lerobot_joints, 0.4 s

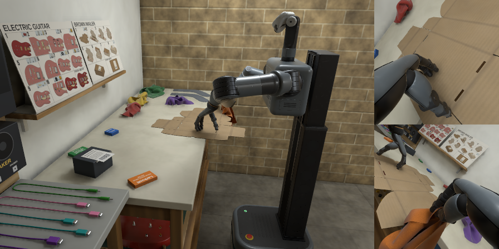R joints -53 37 48 136 107 -56 -49, 321 -416 949, 35 21 -91, 80 45 41, 0, tips 9 46 121, 24 48 124, 6 56 127, -13 47 121. L joints 82 43 -99 125 46 -62 86, 421 -48 868, -19 9 -98, -87 44 21, 86, tips 16 6 123, 28 -97 125, 6 -96 124, -17 -99 121. Torso joints 646. Base. Camera 403 1430 1465, 9 -93 -37, -99 -10 2
{"right_j1.pos": -53.0, "right_j2.pos": 37.5, "right_j3.pos": 47.6, "right_j4.pos": 136.4, "right_j5.pos": 107.5, "right_j6.pos": -56.5, "right_j7.pos": -48.5, "right_grip.pos": 0, "right_thumb_x.pos": 9.1, "right_thumb_y.pos": 45.7, "right_thumb_z.pos": 121.4, "right_index_x.pos": 23.5, "right_index_y.pos": 47.8, "right_index_z.pos": 124.0, "right_middle_x.pos": 5.6, "right_middle_y.pos": 56.1, "right_middle_z.pos": 127.5, "right_ring_x.pos": -12.6, "right_ring_y.pos": 47.3, "right_ring_z.pos": 121.1, "left_j1.pos": 81.9, "left_j2.pos": 43.3, "left_j3.pos": -99.4, "left_j4.pos": 125.2, "left_j5.pos": 46.3, "left_j6.pos": -62.0, "left_j7.pos": 86.3, "left_grip.pos": 89, "left_thumb_x.pos": 16.4, "left_thumb_y.pos": 6.1, "left_thumb_z.pos": 123.3, "left_index_x.pos": 28.2, "left_index_y.pos": -97.0, "left_index_z.pos": 125.1, "left_middle_x.pos": 5.6, "left_middle_y.pos": -95.5, "left_middle_z.pos": 123.9, "left_ring_x.pos": -17.3, "left_ring_y.pos": -99.1, "left_ring_z.pos": 121.4, "t1.pos": 646.5, "forward.pos": 0.0, "left.pos": 0.0, "turn_left.pos": 0.0}

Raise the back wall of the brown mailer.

{"right_j1.pos": -52.7, "right_j2.pos": 38.0, "right_j3.pos": 47.4, "right_j4.pos": 136.2, "right_j5.pos": 107.2, "right_j6.pos": -56.3, "right_j7.pos": -48.1, "right_grip.pos": 0, "right_thumb_x.pos": 22.1, "right_thumb_y.pos": 75.4, "right_thumb_z.pos": 104.6, "right_index_x.pos": 21.8, "right_index_y.pos": 27.4, "right_index_z.pos": 114.2, "right_middle_x.pos": 5.6, "right_middle_y.pos": 38.8, "right_middle_z.pos": 118.3, "right_ring_x.pos": -13.1, "right_ring_y.pos": 47.9, "right_ring_z.pos": 121.1, "left_j1.pos": 81.8, "left_j2.pos": 41.9, "left_j3.pos": -99.9, "left_j4.pos": 123.1, "left_j5.pos": 49.6, "left_j6.pos": -61.4, "left_j7.pos": 84.4, "left_grip.pos": 95, "left_thumb_x.pos": 16.5, "left_thumb_y.pos": 6.1, "left_thumb_z.pos": 123.3, "left_index_x.pos": 28.1, "left_index_y.pos": -100.3, "left_index_z.pos": 124.7, "left_middle_x.pos": 5.6, "left_middle_y.pos": -103.8, "left_middle_z.pos": 124.7, "left_ring_x.pos": -17.3, "left_ring_y.pos": -99.1, "left_ring_z.pos": 121.4, "t1.pos": 645.1, "forward.pos": 0.0, "left.pos": 0.0, "turn_left.pos": 0.0}
